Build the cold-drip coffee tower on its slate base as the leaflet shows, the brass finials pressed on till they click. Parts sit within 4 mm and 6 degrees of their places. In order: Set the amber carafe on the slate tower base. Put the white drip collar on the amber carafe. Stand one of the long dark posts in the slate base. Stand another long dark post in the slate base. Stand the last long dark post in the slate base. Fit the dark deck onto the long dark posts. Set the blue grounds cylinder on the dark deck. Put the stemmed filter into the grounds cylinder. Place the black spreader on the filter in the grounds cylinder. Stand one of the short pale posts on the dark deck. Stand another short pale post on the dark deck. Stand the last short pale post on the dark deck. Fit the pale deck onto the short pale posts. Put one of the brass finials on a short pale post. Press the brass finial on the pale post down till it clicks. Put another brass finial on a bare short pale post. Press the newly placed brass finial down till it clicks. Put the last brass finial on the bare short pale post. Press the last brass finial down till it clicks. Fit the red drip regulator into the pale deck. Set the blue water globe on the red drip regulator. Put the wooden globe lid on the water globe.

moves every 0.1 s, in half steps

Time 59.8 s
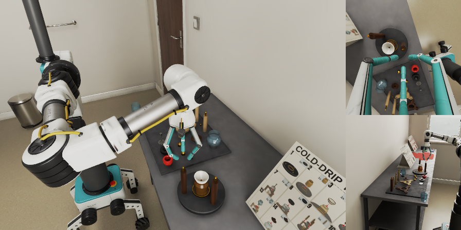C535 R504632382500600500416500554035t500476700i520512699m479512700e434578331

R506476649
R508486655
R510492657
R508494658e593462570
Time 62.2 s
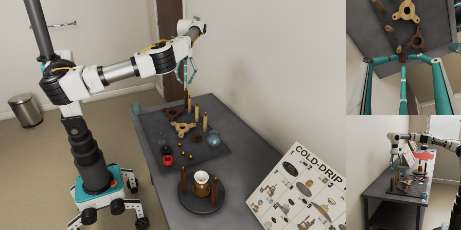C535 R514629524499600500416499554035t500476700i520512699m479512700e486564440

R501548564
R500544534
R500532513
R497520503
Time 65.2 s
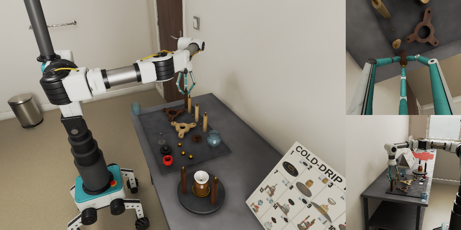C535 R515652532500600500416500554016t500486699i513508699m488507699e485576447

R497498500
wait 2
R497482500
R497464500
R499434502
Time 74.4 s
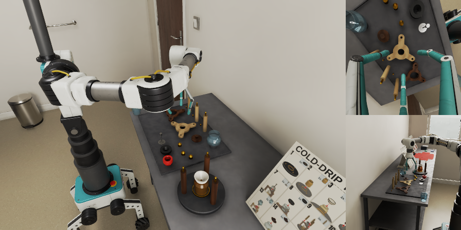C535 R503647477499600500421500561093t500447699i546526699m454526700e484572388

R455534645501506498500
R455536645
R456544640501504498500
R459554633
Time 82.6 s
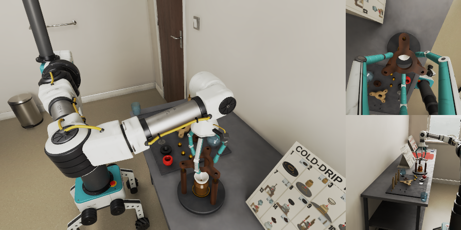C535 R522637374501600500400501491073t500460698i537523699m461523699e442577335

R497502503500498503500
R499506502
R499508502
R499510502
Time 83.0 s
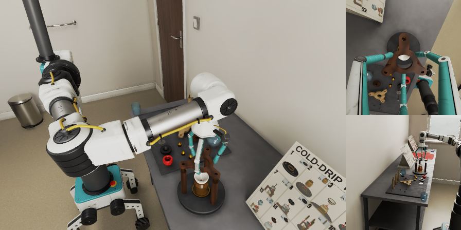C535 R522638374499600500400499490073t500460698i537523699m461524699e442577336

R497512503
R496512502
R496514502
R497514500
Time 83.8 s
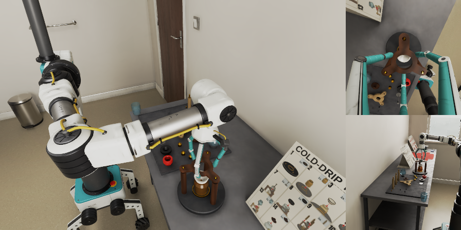C535 R522643374499600500400499490073t500460698i537523699m461524699e442578335

R497512503
hold
hold
Rt499521496i465485491m536484491
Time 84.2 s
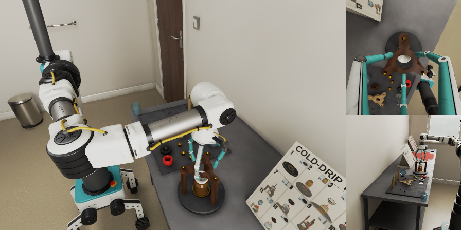C535 R522645375499600500400499490073t500460698i537523699m461524699e442578335

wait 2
Rt500514498i475490495m525488495
Rt500504499i493497499m507496499
Rt500499500i501500500m499500500
Rt500499500i501500500m499500500
Rt500498500i501501500m499501500
Rt500498500i501501500m499501500
Rt500492500i505503500m495503500
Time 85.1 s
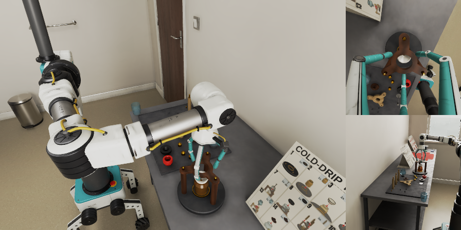C535 R522645375499600500400499490080t500456698i540524699m458526699e442578335

Rt500491501i506503500m494503500
Ri504501500m496501500
Rm500499500
R497494500t500497500i503501500m499500500
R497480500t500497500
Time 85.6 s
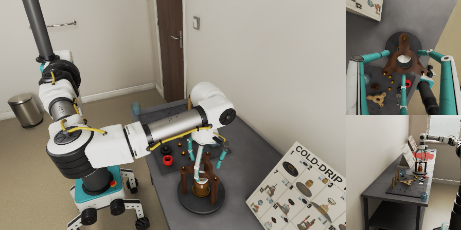C535 R522645374499600500400499490094t500447699i546527699m453527699e442578335

R497462503t500504500i497498500m503498500e504490501
R495438506t500511500i490494500m508495500e507486504
R490422515t500511500i490494500m510494500e510484503
R475426539t500507499i491495499m509494499e509486505
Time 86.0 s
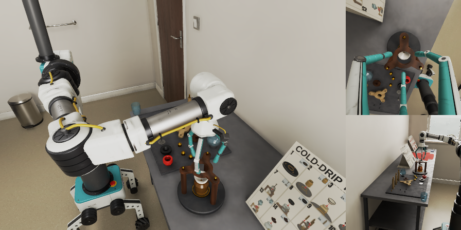C535 R521638375499600500400499490076t500456699i538522699m460523699e442577336

R459442568t500501500i499499500m501499500
R442464597t500504500i496498500m504498500
R431484617t500500501i501501501m500500501
R425500627
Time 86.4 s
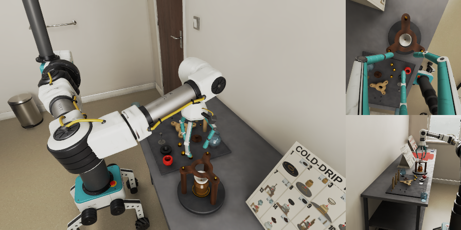C535 R513631389500600500400500490068t500459700i535520699m465520700e444575336

R421508632
R421510632i501500500
R418512632e536492525
R420512634e544488532
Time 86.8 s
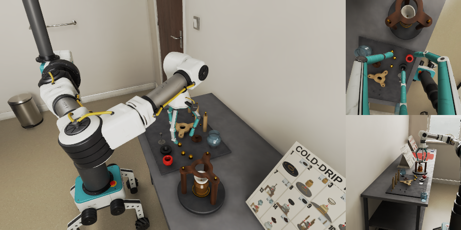C535 R501633409500600500400500490070t500459700i536521700m464521700e448575339

R420512634e550486540
R420512634e555486543
R419512631
R419512631
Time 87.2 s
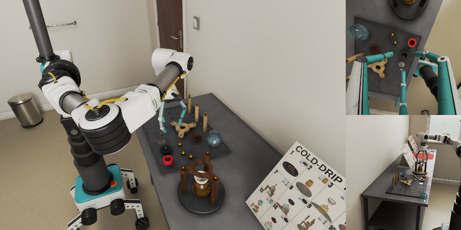C535 R490635430500600500400500490070t500459700i536521700m464521700e457572347

R419512631
R421514632
R421514632e575484594
R420514634500500500500
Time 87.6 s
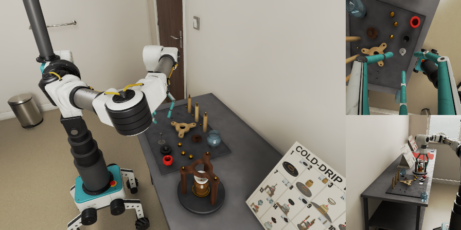C535 R479637447500600500400500490070t500459700i536521700m464521700e469570360

R420512634
R418512632
R419512631
R419512631e555492640
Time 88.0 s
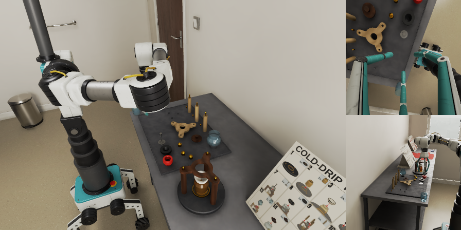C535 R467639467500600499400500490070t500459700i536521700m464521700e481567381

R421512632e546490648
R421514632e536492653
R421514632e527496655
R421514632e514496661
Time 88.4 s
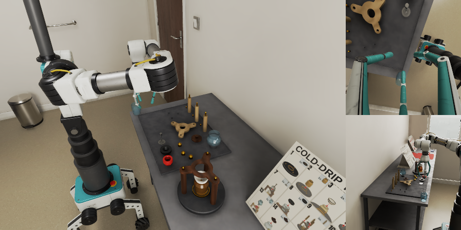C535 R454642490500600499400500490070t500459700i536521700m464521700e488565406

R419514631501500498500
R418514632
R419516631
R425522625
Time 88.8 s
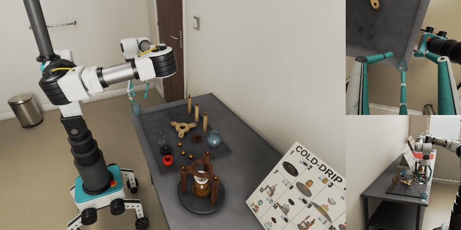C535 R442644510500600499400500490070t500459700i536521700m464521700e487565432

R432534613
R449550583
R466564553
R481562526
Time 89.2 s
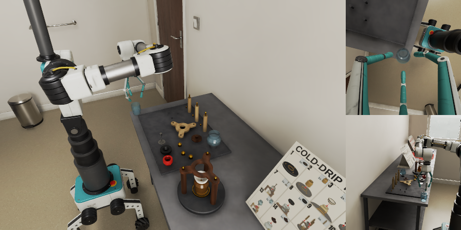C535 R434652523500600499400500490070t500459700i536521700m464521700e484569450

R491554511
R495536503
R496522502
R499512502
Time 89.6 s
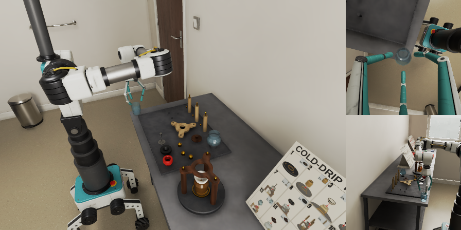C535 R434658523500600500400500490070t500459700i536521700m464521700e483573451

hold
hold
hold
R497500500
R497510500
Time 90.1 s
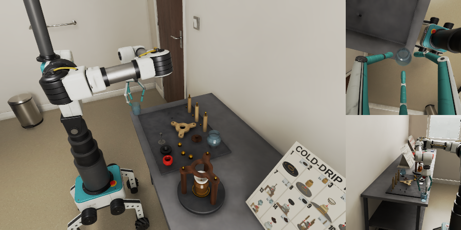C535 R434659524500600500400500490070t500459700i536521700m464521700e484573451

R497522500
R499534502
R499542502
R499540502
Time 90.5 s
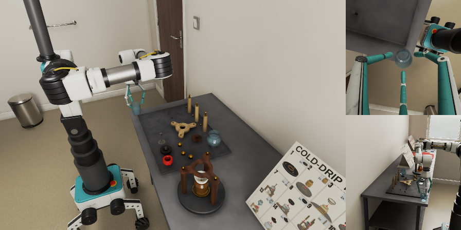C535 R434664524500600500400500490070t500459700i536521700m464521700e484576452

R499532502
R497520500
hold
hold
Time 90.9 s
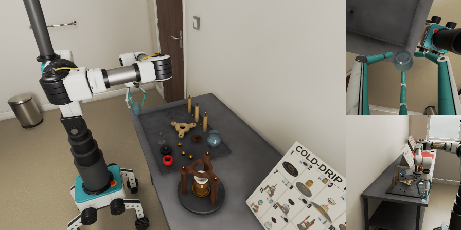C535 R434667523500600500400500490070t500459700i536521700m464521700e483578452

Rt500503500i497499500m503498500
Rt500505500i496498500m505497500
Rt500505500i496497500
Rt500506500i496497500m505497500
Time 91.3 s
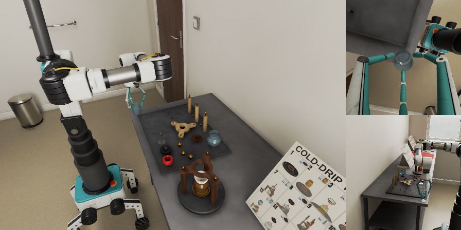C535 R434668523500600500400500490060t500464700i532518700m469518700e483578452

Rt500506500i495497500m505497500
Rt500506500i495498500m505497500
Rt500500499i495498500m501500500
Rt500508498i491494498m510494497
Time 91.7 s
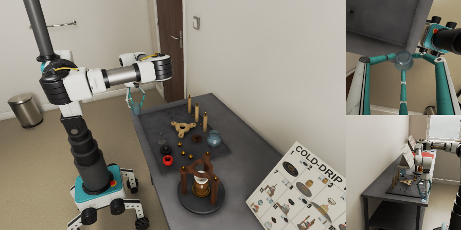C535 R434668523500600500400500490055t500466700i529517700m470517700e484578452

Rt500516496i481489495m521488494
Rt500523494i474484491m529483490
Ri473485491
hold
Rm527482491
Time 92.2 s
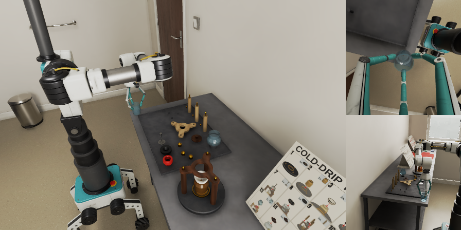C535 R434668523500600500400500490051t500469699i528516700m472517700e484578452

hold
hold
R499480502
R498462499
R506438487
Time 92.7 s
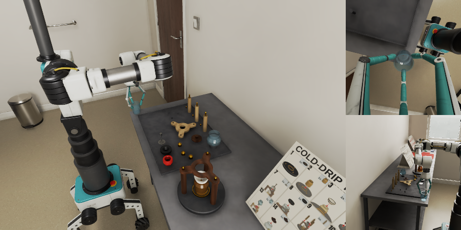C535 R434665523500600500400500490051t500469699i528516699m472517700e484577452

R514428470
R532428440
R549436413e526460388
R560448391t500520495m527481491e526468363
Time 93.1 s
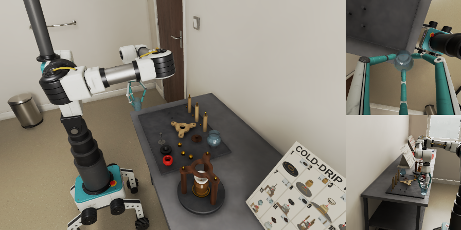C535 R438655517500600500400500490051t500469699i528516699m472517700e486571443

R567456379e519474349
R567462376e513482338
R570464376e502488335
R568464375e491488333
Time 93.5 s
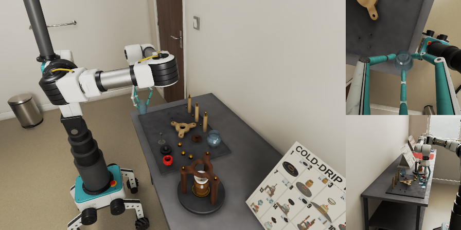C535 R449649498500600501400500490051t500469699i528516699m472517700e489568419

R568464375
R568464375
R568464375
R570464373
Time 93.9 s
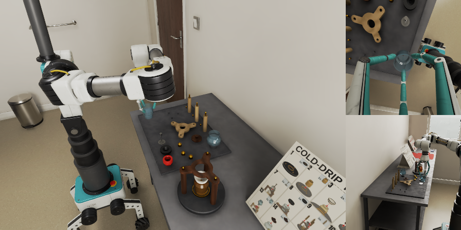C535 R462643476500600500400500490051t500469699i528516699m472517700e485566393

R570464373
R568464375e430502353
R568464375
R570464376
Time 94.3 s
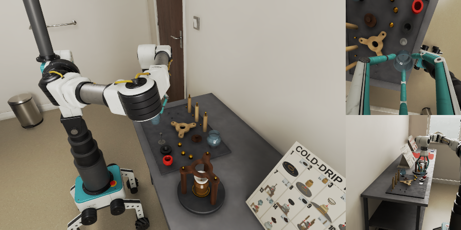C535 R473638456500600500400500490051t500469699i528516699m472517700e476567370

R570464376
R571464374
R570464373
R570464373
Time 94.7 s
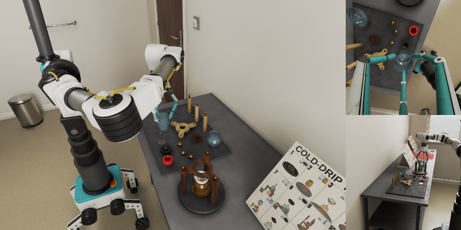C535 R485633437500600500400500490051t500469699i528516699m472517700e464569354

R568464375
R570464376
R568462375
R570462373
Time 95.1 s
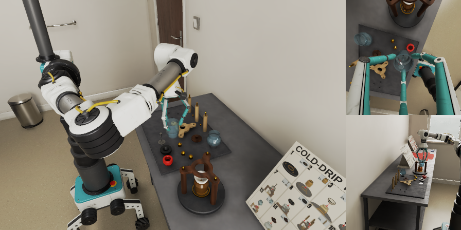C535 R496628418500600500400500490051t500469699i528516699m472517700e453572343

R570462373
R570464373
R568464375
R570464376
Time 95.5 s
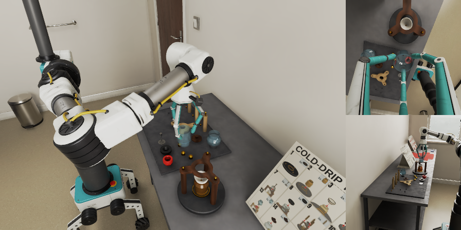C535 R508623398500600500400500490051t500469699i528516699m472517700e447573338

R568464375
R566470381
R559480393
R544504417
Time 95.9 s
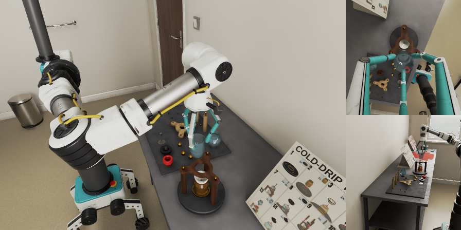C535 R518619380500600500400500490051t500469699i528516699m472517700e445573337

R529526443i474484491m527481490
R516538469
R506540487
R500530497
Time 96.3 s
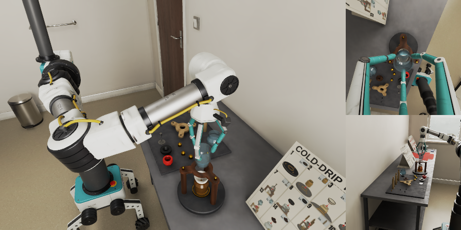C535 R521625374500600500400500490051t500469699i527516699m471516700e444575337

R499520502
R497510503
hold
hold
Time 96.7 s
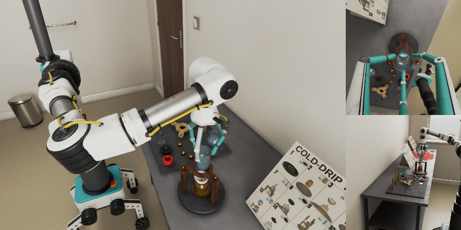C535 R521627374500600500400500490051t500469699i527516699m471516700e443575336

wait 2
R496498502
R496500502502500501500
R495504503
R496508502
R496512502t499520495i475483491
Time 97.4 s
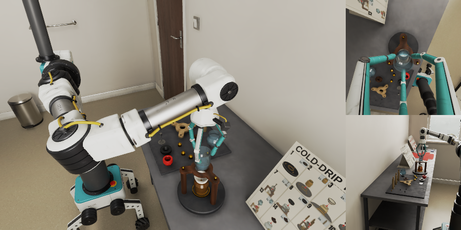C535 R521628375500600500400500490051t500469699i527516699m471516700e443575336

R496512502
R496512502
R496512502
R497512500
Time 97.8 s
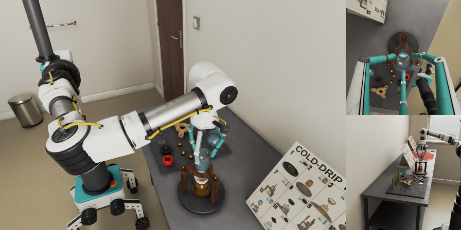C535 R521630375500600500400500490051t500468699i528516699m472516699e443576336

R497512500
R497514500
R497514503
R497512503
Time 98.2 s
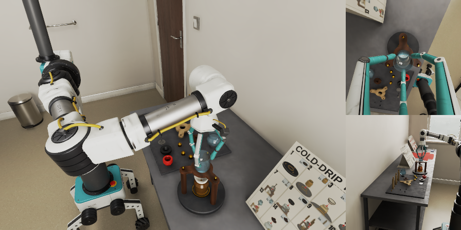C535 R521633375499600500400499490051t500468699i528516699m472516699e442576336

R497512503
R497512500
hold
hold
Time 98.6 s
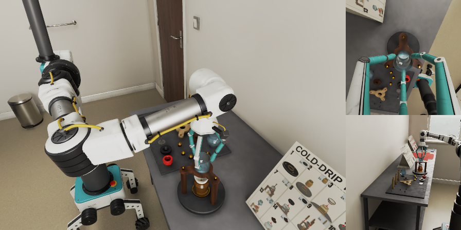C535 R521635375500600500400500490051t500468699i528516699m472516699e442577335

hold
R497498503
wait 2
Rt500511498i486491496m515489496
Rt500501500i499499500m501499500
Rt500499500i501500500m499501500
Rt500499500i501501500m499501500
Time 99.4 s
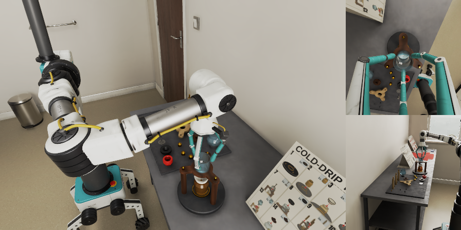C535 R521635375500600500400500490055t500466699i529516699m470517700e442577335

Rt500499500i501501500m499501500
Rt500498500i502501500m498501500
Rt500497500i502501500m498501500
Rt500498500i502501500m498501500
Ri502501500
Rt500499500
R497490500t500496500i503502500m497502500
R497476500i503502500
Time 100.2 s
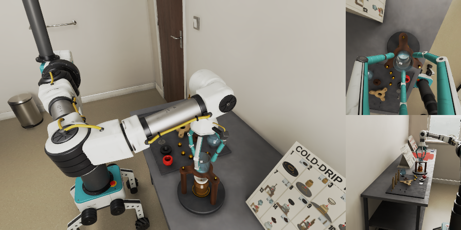C535 R521635375500600500400500490063t500462699i533519699m467519700e442577335

R496456505t500506500i495498500m505497499
R491436514t500512501i490494501m511494500
R482428531t500511500i490494500
R464434559t500512500i490494500m510494500
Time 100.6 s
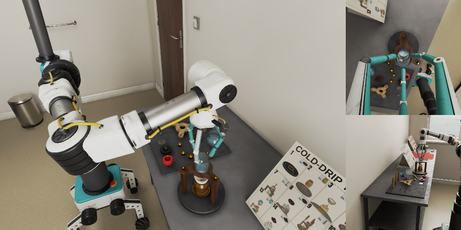C535 R520628376500600501400500490045t500471700i525514700m475515700e443576336

R449452585t500504499i496498499m503498499
R437478606t500511497i486492496m513492496
R432500618t500503500i497498500m503498500
R429520623t500502501i499499501m502499501
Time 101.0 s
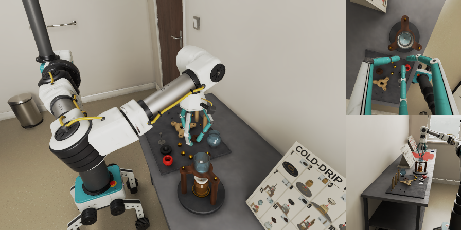C535 R512623390500600500400500490021t500482698i514508697m485508697e445575337

R427530624t500502500i496498500m504498500e521500512
R426534626t500500501i500501501m500500501e527496517
R427534624
R426536623m497502501
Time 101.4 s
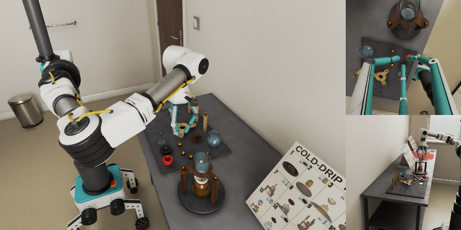C535 R502628409500600500400500490024t500481700i515509699m485509699e449574340

R427536624
R427538624i501500500
R429540623500500500500
R430546621
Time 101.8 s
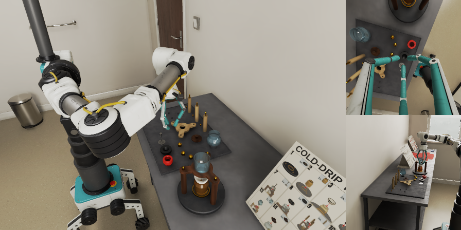C535 R491634428500600500400500490026t500480700i517510700m483510699e458574347

R432556615e561506558
R436568608e558512562
R444580592e551520558
R456586568e537526544
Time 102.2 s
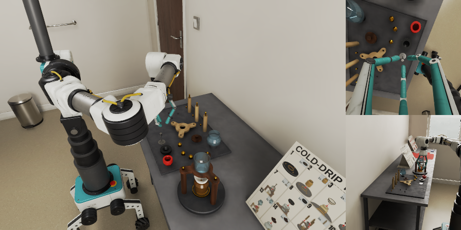C535 R481644444500600499400500490026t500480700i517510700m483510699e468575358

R470582545
R482566524
R491548511
R496530505
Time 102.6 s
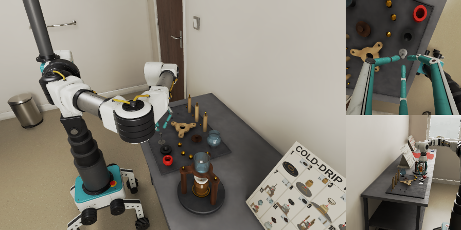C535 R478655450500600500400500490026t500480700i517510700m483510699e471579362

R499518502
hold
hold
hold
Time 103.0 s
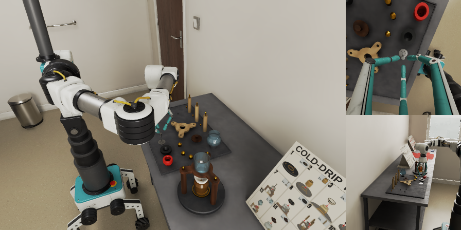C535 R478658450500600500400500490026t500480700i517510700m483510699e471580362

hold
R496512502
R497528503
R497536503
R499536502
